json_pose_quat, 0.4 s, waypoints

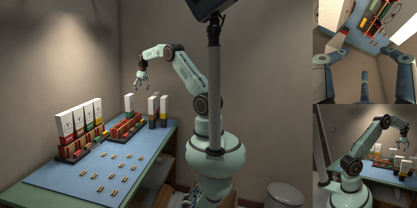R 543 -402 334, 16 -22 -96, 99 5 15, 83, tips 0 -50 146, 43 24 146, -43 25 146. Base. Camera -99 1114 693, 31 -91 -29, -95 -32 1
{"arm": {"position": [0.543, -0.402, 0.334], "rotation": [0.137, 0.687, 0.713, -0.023], "gripper": 0.083, "thumb": [0.000, -0.050, 0.146], "index": [0.043, 0.024, 0.146], "middle": [-0.043, 0.025, 0.146]}, "base": [0.000, 0.000, 0.000]}

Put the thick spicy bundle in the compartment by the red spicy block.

{"arm": {"position": [0.465, -0.512, 0.292], "rotation": [0.051, 0.703, 0.708, 0.048], "thumb": [0.000, -0.049, 0.146]}}
